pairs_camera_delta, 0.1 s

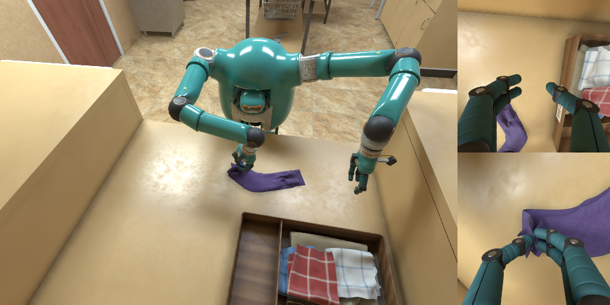R 50 54 1031, -17 45 87, 71 67 -21, 0, tips 0 -8 143, 12 8 145, -12 8 145. L 437 108 817, 9 74 67, -23 67 -71, 39, tips 0 29 146, 12 -28 147, -12 -28 147. Base. Camera 878, -5 -64 -77

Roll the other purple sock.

R: position x=+5 y=+11 z=+5 rotation rx=+1.9 ry=-1.8 rz=+1.4 thumb thumb_x=+0 thumb_y=+17 thumb_z=-9 index index_x=+0 index_y=-14 index_z=-7 middle middle_x=+0 middle_y=-14 middle_z=-6 | L: position x=+0 y=+0 z=+0 grip=+1 thumb thumb_x=+0 thumb_y=+0 thumb_z=+0 index index_x=+0 index_y=+0 index_z=+0 middle middle_x=+0 middle_y=+1 middle_z=+0 | base forward=+0 left=+0 turn_left=+0.0
